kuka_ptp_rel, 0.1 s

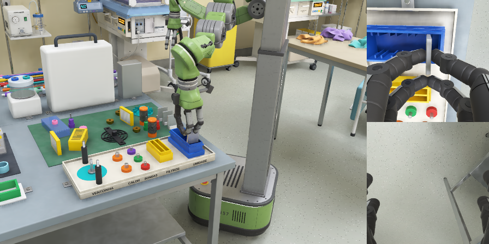R joints 0 -30 82 63 117 152 27, 442 -193 118, 0 0 -100, 1 100 0, 126, tips 18 -74 147, 18 74 147, -18 74 147, -18 -74 147. L joints 92 48 18 32 132 129 -1, 48 778 107, -3 -9 -100, -75 66 -3, 1, tips 19 9 147, 18 -8 147, -18 -6 146, -18 6 145. Torso joints 696. Base. Camera -262 1825 650, 27 -86 -43, -95 -31 3

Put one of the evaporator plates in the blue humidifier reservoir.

L: PTP_REL {A1 -0.06, A2 0.33, A3 -0.81, A4 0.00, A5 0.52, A6 -0.80, A7 0.59}
L: GRIP(0.0)
